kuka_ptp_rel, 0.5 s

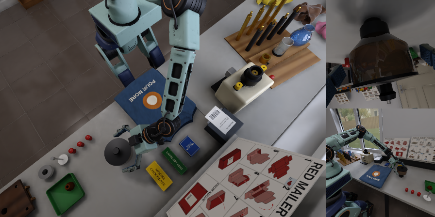R joints -4 72 -41 83 -19 42 113, 462 -415 78, -31 -72 -62, 92 -39 -1, 138. Torso joints 353. Base. Camera 651 -308 759, -29 22 -93, 68 73 -4

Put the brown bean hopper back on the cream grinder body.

PTP_REL {A1 0.19, A2 1.34, A3 -0.12, A4 -1.06, A5 -0.02, A6 0.42, A7 0.49}
